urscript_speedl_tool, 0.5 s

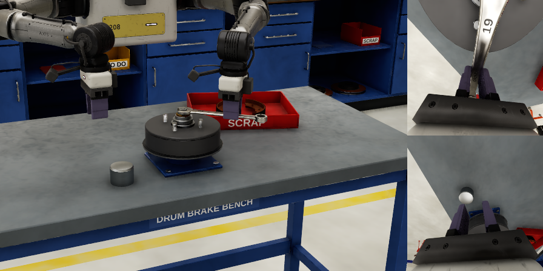R -247 505 1458, 0 100 0, -41 0 91, 30. L 80 532 1538, 0 100 1, 27 -1 96, 19. Base. Camera 682, 1 36 93, 100 -1 0

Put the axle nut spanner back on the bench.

speedl(in_tool([0.000, 0.000, 0.000, 0.00, 0.00, 0.00]), a=5) # right
rq_move(174) # right
speedl(in_tool([0.000, -0.022, 0.000, -0.02, 0.00, 0.16]), a=5) # left
rq_move(255) # left
set_base([0.000, 0.000, 0.000])
